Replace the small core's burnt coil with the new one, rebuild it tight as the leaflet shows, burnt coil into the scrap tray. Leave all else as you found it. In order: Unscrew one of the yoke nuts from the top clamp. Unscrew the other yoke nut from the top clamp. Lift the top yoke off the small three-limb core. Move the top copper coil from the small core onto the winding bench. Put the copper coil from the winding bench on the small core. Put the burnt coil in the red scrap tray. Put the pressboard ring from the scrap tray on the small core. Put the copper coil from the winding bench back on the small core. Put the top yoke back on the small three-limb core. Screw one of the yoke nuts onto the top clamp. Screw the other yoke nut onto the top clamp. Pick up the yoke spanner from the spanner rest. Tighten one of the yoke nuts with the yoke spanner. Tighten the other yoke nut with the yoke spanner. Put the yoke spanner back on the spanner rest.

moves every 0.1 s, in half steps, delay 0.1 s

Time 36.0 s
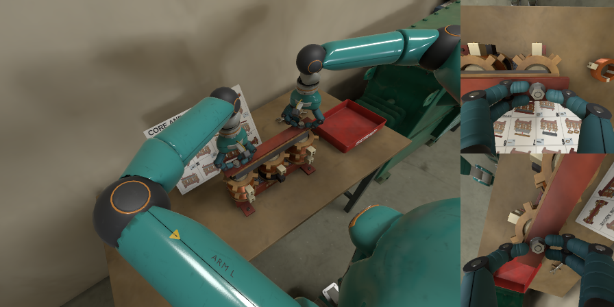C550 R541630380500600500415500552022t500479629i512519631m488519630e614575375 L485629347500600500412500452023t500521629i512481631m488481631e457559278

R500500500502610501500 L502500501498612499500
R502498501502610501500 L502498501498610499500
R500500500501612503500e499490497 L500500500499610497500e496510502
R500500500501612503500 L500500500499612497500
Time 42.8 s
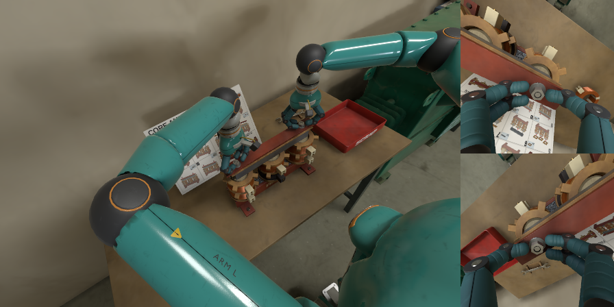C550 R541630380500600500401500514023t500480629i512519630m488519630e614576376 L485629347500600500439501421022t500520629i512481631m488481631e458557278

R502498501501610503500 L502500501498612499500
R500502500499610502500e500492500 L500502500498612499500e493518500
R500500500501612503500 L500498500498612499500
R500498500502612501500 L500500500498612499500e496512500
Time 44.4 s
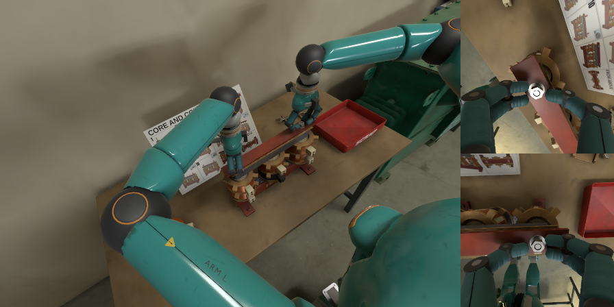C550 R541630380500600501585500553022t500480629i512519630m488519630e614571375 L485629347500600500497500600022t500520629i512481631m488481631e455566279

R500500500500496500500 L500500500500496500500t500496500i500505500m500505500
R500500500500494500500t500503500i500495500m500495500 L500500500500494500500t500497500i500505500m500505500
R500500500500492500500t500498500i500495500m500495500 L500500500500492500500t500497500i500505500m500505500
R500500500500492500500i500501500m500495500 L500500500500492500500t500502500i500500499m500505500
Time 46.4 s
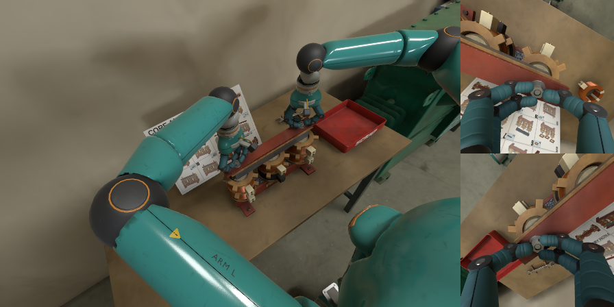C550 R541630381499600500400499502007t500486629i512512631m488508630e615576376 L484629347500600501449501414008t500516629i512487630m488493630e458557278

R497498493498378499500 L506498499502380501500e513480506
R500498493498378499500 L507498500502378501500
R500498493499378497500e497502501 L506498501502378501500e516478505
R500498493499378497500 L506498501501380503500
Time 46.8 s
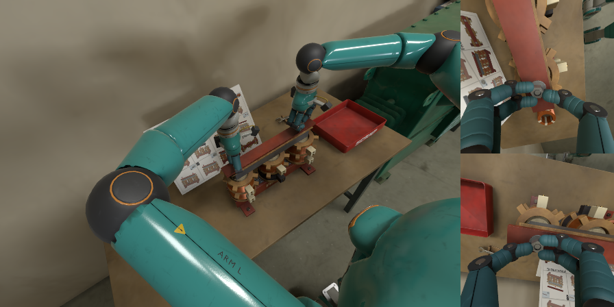C550 R540630381499600500428499431007t500485629i512511631m488508630e614578376 L484629346500600500524500403008t500516629i512487630m488493630e460553278

R501498494499378497500 L505498503502380504500e519476507
R501498494499378497500 L505498503503380502500
R503498495499378497500 L504498505503380502500e522474506
R502498497499380497500 L504498505502378501500
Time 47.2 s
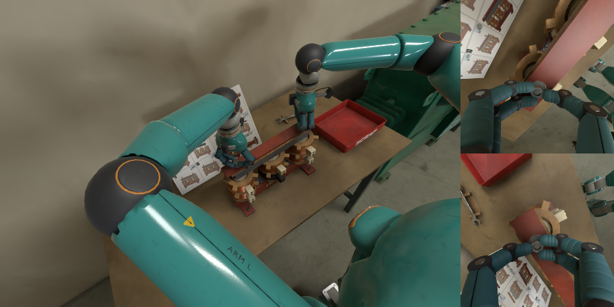C550 R540630380500600500509500400007t500485629i512511631m488508630e614579376 L484629346500600500591500458008t500516629i512487630m488493630e463549278

R502498497499380497500 L501498506502378501500
R502500497499386497500 L501500506503388502500e521480508
R501500498499428497500 L499498506501430503500
R501500498498474499500 L499498506500474500500
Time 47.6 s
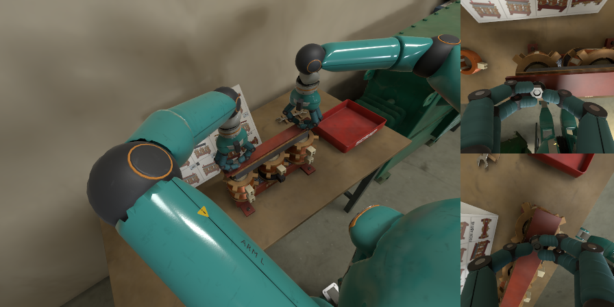C550 R540630380500600500586500448007t500485629i512511631m488508630e613580376 L485629346500600500588500548008t500515629i512487630m488493630e467544279

R501500498500496500500t500507496i500496497m500496498 L497500505500494500500t500493496i500506497m500504498
hold
hold
R500500500500500500500 L500500500500500500500
hold
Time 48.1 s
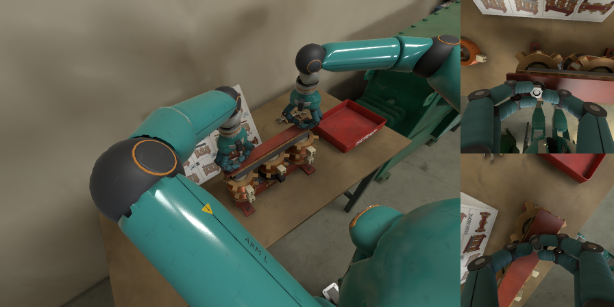C550 R540630380500600500588500453007t500485629i512511631m488508630e613580376 L485629346500600499585500553008t500515629i512487630m488493630e468543280

hold
hold
R500500500500500500500 L500500500500500500500
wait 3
Rt500506497 Lt500493497m500503499
R501500498500506500500t500503499i500498499m500498500 L499500502500508500500t500497499i500503499m500502500
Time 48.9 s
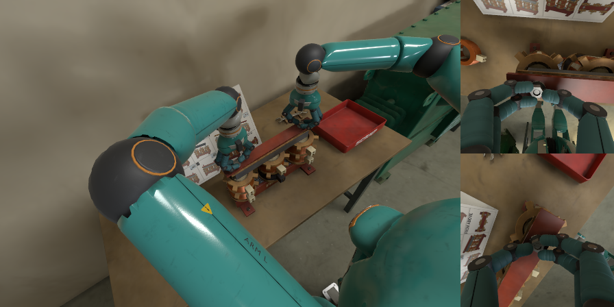C550 R540630380500600500588500453007t500486629i512512631m488508630e613580376 L485629346500600500585500553008t500515629i512487630m488493630e468543280

R503500499500516500500t500499500i500501500m500501500 L498500503500518500500t500501500i500499500m500500499
R501500498500536500500t500498500i500502500m500502500 L497500505500536500500t500502500i500498500m500499500
R501500498500558500500t500497500i500503500m500503500 L497500505498558499500t500503500i500497500m500497500
R501500498500584500500t500497500i500504500m500504500 L498500503499584497500t500504500i500496500m500496500e487516499
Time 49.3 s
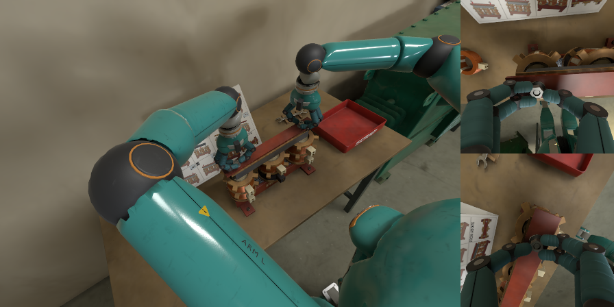C550 R540630380500600500578500437011t500483629i512513631m488509630e613580376 L485629346499600500593501536011t500516629i512485631m488492630e467544280

R502500501500602500500t500495500i500506499m500509500e500492500 L498500503499602497500t500505500i500495500m500489500
R501500503502610501500t500495500 L500500504499610497500t500502500i500497500m500487500
R501498503502612501500i500503500m500506501 L501498503498612499500
R500502500501612503500t500500501i500501500m500503501 L500502500498612499500m500497500e485522498
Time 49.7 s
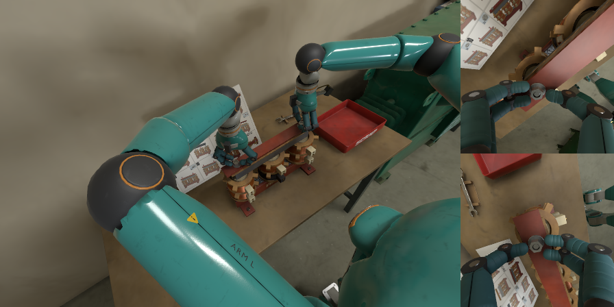C550 R541630380501600500515500401023t500478629i512519630m488517630e613579376 L485629347500600500593500463022t500520629i512481631m488482630e464548279

R498500499501612503500t500502500 L500500500499612497500
R500500500502610501500m500501500e501490498 L500500500499612497500e488516497
R500500500502610501500t500502500 L500502500498612499500
R500498500501612503500 L500500500498612499500
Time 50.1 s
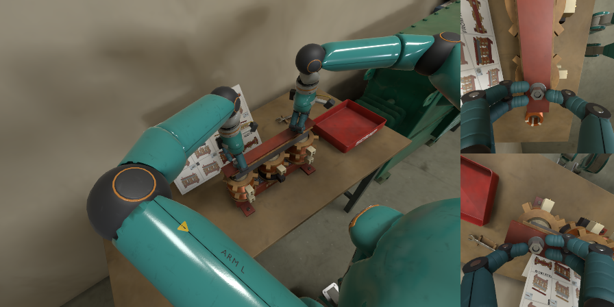C550 R541630380500600500438500422023t500479629i512519631m488518631e614579376 L485629347500600501536501407022t500520629i512481631m488480630e461552278

R500500500499612502500e503494499 L500500500498612499500e491518499
R500500500499612502500 L500500500498610499500
R500500500502612501500 L500500500498610499500e492514498
R500502500502612501500 L500502500497612498500
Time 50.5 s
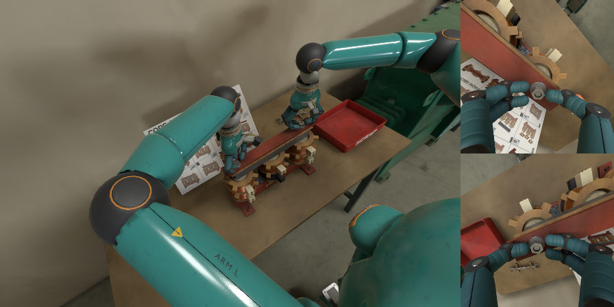C550 R541630380500600499400500493022t500480630i512519631m488519631e614577376 L485629347500600500456500410022t500520629i512481631m488481630e459556278

R500498500501610503500e503490499 L502500501498612499500e493514500
R500498500501610503500 L500500500499612497500
R500500500502612501500 L501498498499612497500e494512499
R500500500502612501500 L500500500498610499500
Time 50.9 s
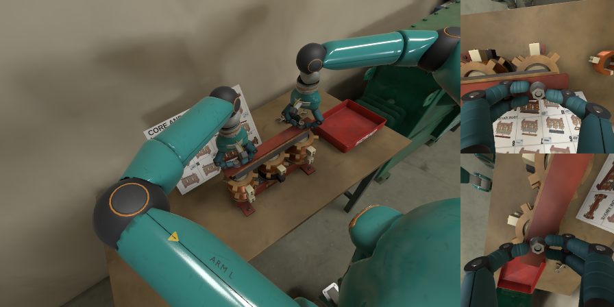C550 R541630380500600500427500568022t500480630i512519631m488519631e614576376 L485629347501600500404501471022t500520629i512481631m488481630e457560278

R500500500501612503500 L502500501498610499500
R502500501501612503500e503490499 L502502501498612499500e496514502
R500500500501612503500 L500500500498612499500
R500498500502610501500 L500500500498612499500e497510501
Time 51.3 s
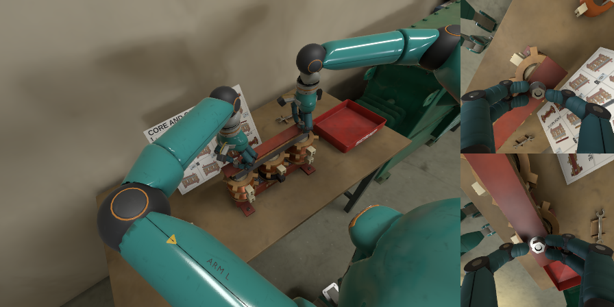C550 R541630380500600500490500600022t500480630i512519631m488519631e614575375 L485629347500600500409500541022t500520629i512481631m488481630e456563278

R501502498502610501500 L500502500498612499500
R500500500501612503500 L500500500498612499500e497510501
R500500500501604503500e499490497 L500500500499604497500
R500500500500566500500 L500500500498566499500
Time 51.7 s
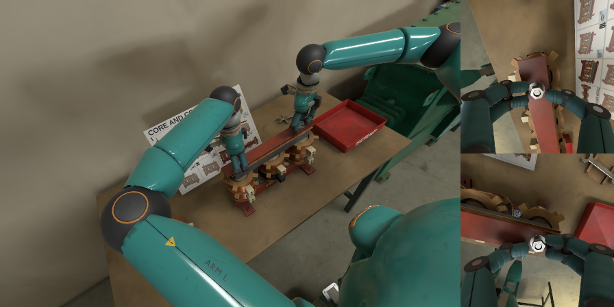C550 R541630380500600501573500568022t500480630i512519631m488519631e614573375 L485629347500600500478500598022t500520629i512481631m488481630e455565279

R498500499500524500500 L500500500500524500500
hold
hold
hold
hold
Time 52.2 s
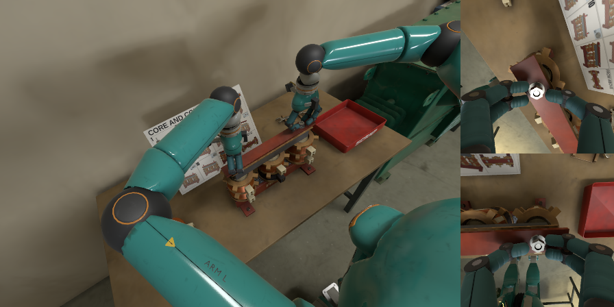C550 R541630380500600500585500553022t500480630i512519631m488519631e614572375 L485629347500600500497500600022t500520629i512481631m488481630e455566279

R500500500500498500500t500505500i500495500m500495500 L500500500500498500500t500495500i500505500m500505500
R500500500500496500500 L500500500500496500500
R500500500500496500500i500495500m500495500 L500500500500494500500t500495500i500505500
R500500500500496500500t500503500i500495500m500495500 L500500500500494500500t500497500i500505500m500505500
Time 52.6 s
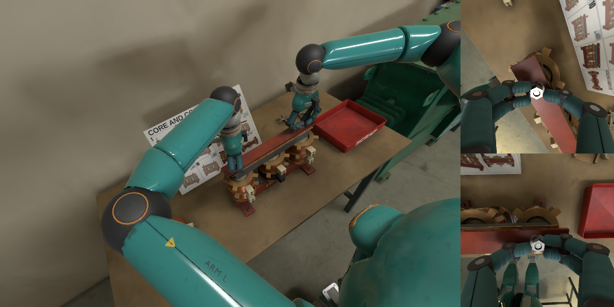C550 R541630380500600500584500554014t500484630i512515631m488515631e614572375 L485629347500600500495500600015t500516629i512485631m488484630e455566279

R500500500500494500500t500498500i500495500m500495500 L500500500500494500500t500502500i500501500m500505500
R500500500500490500500i500500499m500495500 L500500500500492500500
R500500500500488500500m500495500 L500500500500490500500m500505500
R500500500500484500500m500495500 L500500500500484500500m500505500
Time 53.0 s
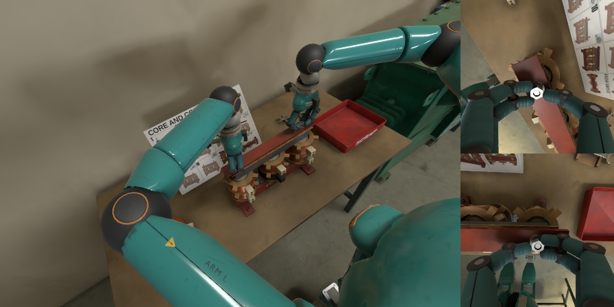C550 R541630380500600501582500558012t500483630i512513631m488511631e614572375 L485629347500600500491500600013t500517629i512486631m488489630e455566279

R500500500500468500500i500501500m500494500 L500500500500468500500
R498500499500448500500t500503499i500498500m500499499 L500500500500448500500t500499500i500501499m500499500
R497500501498420499500t500506498i500496499m500498497 L500500500502420501500t500496499i500503499m500501499e503488499
R497500501499394497500t500508497i500494498m500496497 L499500502501394503500t500494498i500505498m500503498
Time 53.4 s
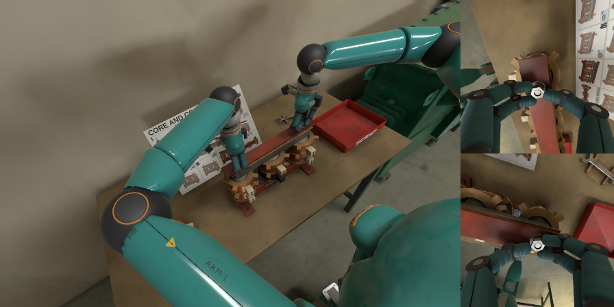C550 R541630380500600501560500580010t500483629i512514630m488507631e615573375 L485629347501600500461501592012t500517629i512486631m488492631e455566279

R497500501499382497500t500507497m500495497 L497500501501382503500t500493496i500505497m500505497
R496500500499378497500i500494497e499502502 L497500498502380501500i500504498m500504498e504484498
R496500500498378499500i500493497 L499500497502378501500t500493497i500506498
R497498498498378499500 L499498497502378501500t500493497e505482499
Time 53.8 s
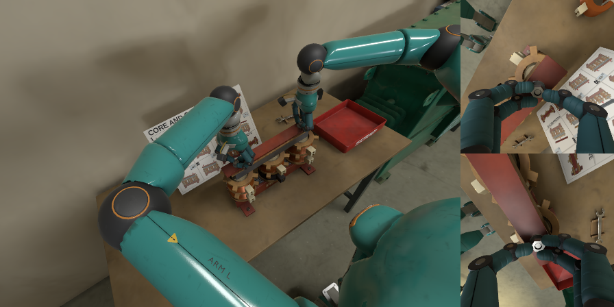C550 R541630380500600501479499598007t500486629i512513630m488506630e615575375 L485629347500600500405500530008t500516629i512487630m488494629e456563279

R495498497498378499500 L500498496502380501500
R493498496499378497500 L502500497502380501500e507480497
R494498494499378497500 L503500495501380503500i500506497
R494498494498378499500 L505500496501380503500
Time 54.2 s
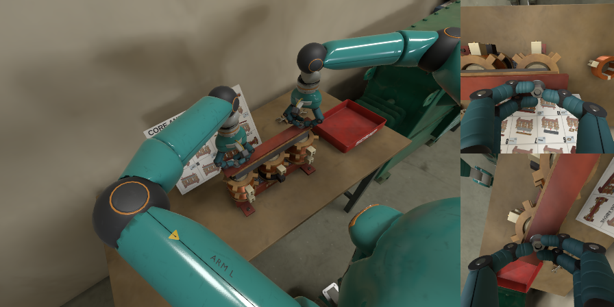C550 R541630381500600500411500545007t500486629i512513630m488506630e615576376 L484629347500600500417500445007t500515630i512488631m488494629e457559278

R495498492498378499500 L505500496502380501500e508480498
R496498491499376497500 L507498497502378501500
R496498491499376497500e496500500 L508498498502378501500
R499498490498378499500e497500501 L507498500503380502500e512478503
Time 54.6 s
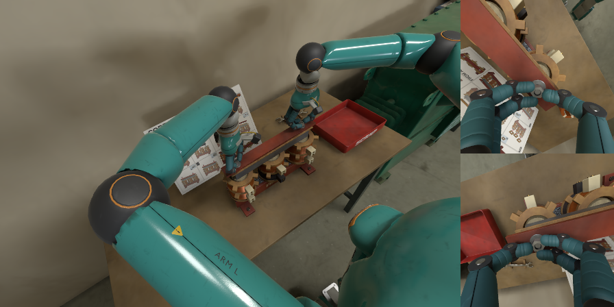C550 R541630381500600500409500458007t500485629i512512630m488506630e614578376 L484629347500600500491500400007t500515630i512488630m488494629e459555278

R501498491498378499500m500498499e497504501 L507498500503380502500
R501498491499378497500e497504501 L508498502503380502500
R502498492499378497500e497504501 L508498502502380501500t500493496m500501500
R502498492499378497500e500504500 L505498503502380501500
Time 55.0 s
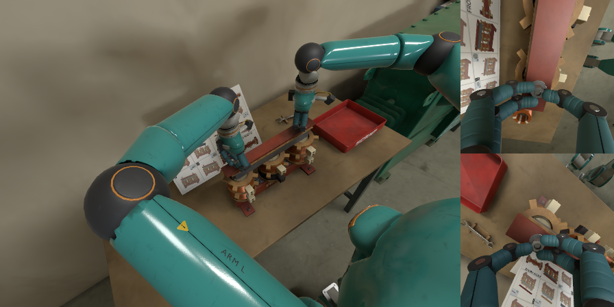C550 R540630381500600500475500403007t500485629i512512631m488505630e613578376 L484629346500600500572500430007t500515629i512488630m488494629e461551278

R504498493499378497500e500504500 L504498505502380504500
R505498496499378497500e500504500 L504498505502378504500
R505500496499378497500 L503498507503378502500
R504498498499386497500 L500498507502388501500e522476506
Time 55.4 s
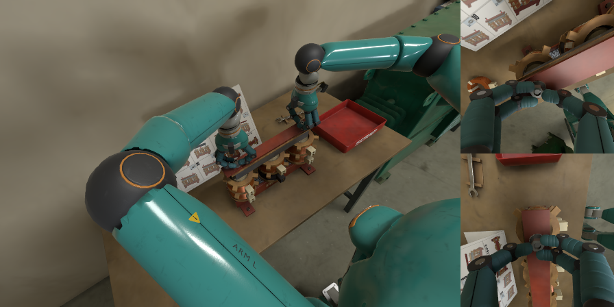C550 R540629380500600500560500420007t500485629i512512631m488505630e613580376 L485629346500600500599500512007t500515629i512488631m488494630e465546279

R506498499498428499500 L499498506502428501500
R504500500498472499500t500507496m500499500
hold
hold
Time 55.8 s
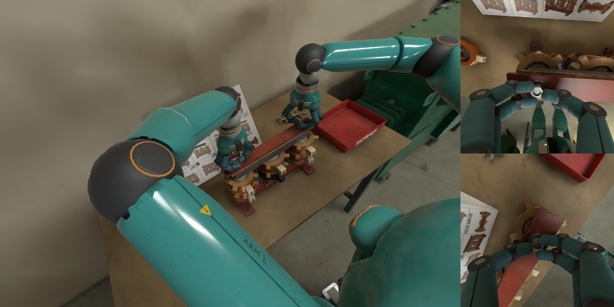C550 R540629380500600500588500453007t500485629i512512631m488505630e613580376 L485629346500600500585500553007t500515629i512488631m488494630e468543279

R500500500500500500500 L500500500500500500500
hold
hold
Ri500493496
R500500500 L500500500500500500500
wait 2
Li500507496m500502500
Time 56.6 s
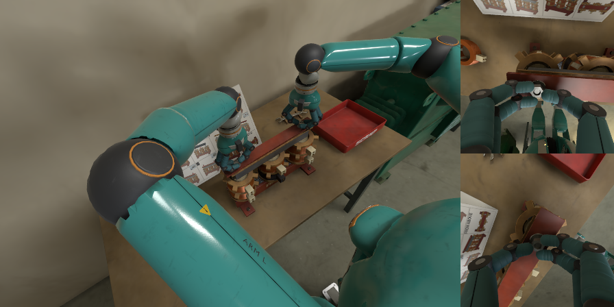C550 R540630380500600500588500453007t500486629i512513631m488505630e613580376 L485629346500600500585500553007t500514629i512488631m488494630e468543279

hold
R500500500500504500500t500503498i500497498m500499500 L499500502500504500500t500497498i500503498m500501500
R503498499500510500500t500499500i500500501m500501500 L497498505500510500500t500501500i500500501m500499500
R504498500500528500500t500498500i500502500m500502500 L497498505500528500500t500502500i500498500m500498500
R504500500500548500500t500497500i500503500m500503500 L497498505500550500500t500503500i500497500m500496500
R502500501500574500500t500497500i500504500m500504500 L497500505500574500500t500504500i500496500m500495500
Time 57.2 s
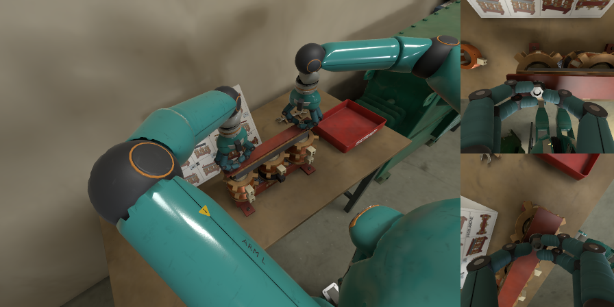C550 R540629380500600500583500445009t500483629i512513631m488506631e613580376 L485629346500600499590501545009t500516629i512486631m488493630e467544279

R502502501502596501500t500494500i500506500m500512500 L500500504499596497500t500506501i500494500m500488500e486520501
R502502501501608503500i500504499e503492499 L500500504499608497500t500503500i500496500m500487500
R501500503501610503500t500498500i500502499 L500500504499612497500t500501500m500488501
R499496502501612503500t500502500 L500500500498612499500m500496501
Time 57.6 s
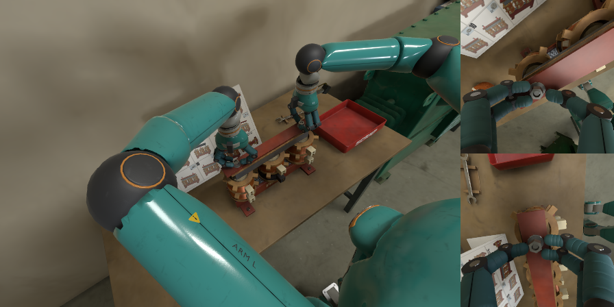C550 R541630380501600500533500406022t500478629i512518631m488515630e613580376 L485629347500600500598500481022t500521630i512481631m488484630e464547279

R499502497500612500500 L501502498498612499500t500499500m500501501e487520499
R498500499500612500500e500492500 L500500500498612499500m500502500
R500500500502612501500 L500500500498612499500
R502496501502612504500 L500498500498610499500m500501500
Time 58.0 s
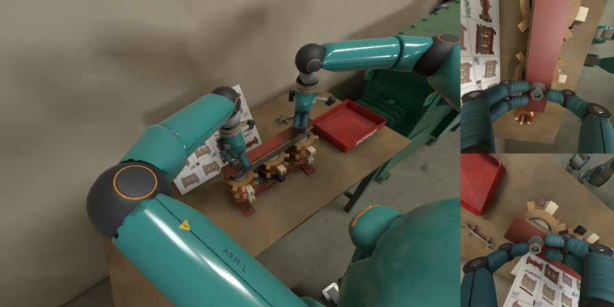C550 R541630380501600499453500412022t500480629i512519630m488519630e613579376 L485629347500600500553500415023t500520629i512481631m488480631e461552279

R500502500501610503500 L501502498497610498500e491518499
R500500500499610502500 L500500500498612496500
R500500500499612502500e500490500 L501498503499612497500e494514499
R500502500502612501500 L500502500498610499500
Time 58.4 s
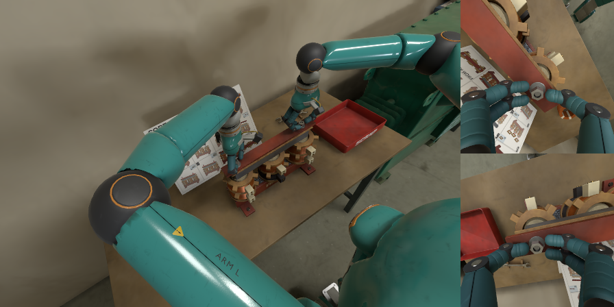C550 R541629380500600500403500474022t500480629i512519630m488519630e614578376 L485628347500600500473500404022t500520630i512481631m488481631e459556278

R500498500502612501500 L500500500498612499500
R500498500501610503500 L500500500498612499500e494514499
R500500500501610503500 L500500500499612497500
R500500500502612501500e501490498 L502500501498612499500e497510501
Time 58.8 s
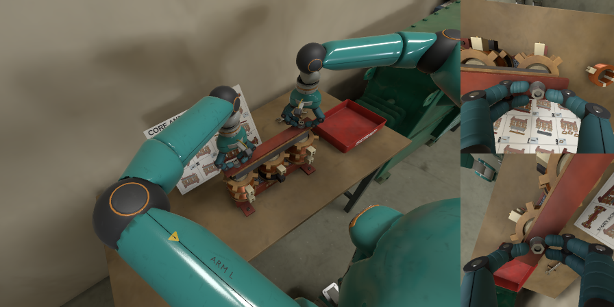C550 R541629380499600500415500553022t500480629i512519630m488519630e614577376 L484628347500600500411500454022t500520630i512481631m488481631e457559278

R500500500502612501500 L500502500498610499500
R500498500501612503500 L502500501498610499500
R500502500501612503500e501492498 L500502500498612499500e496512500
R500500500501612503500 L500500500499612497500
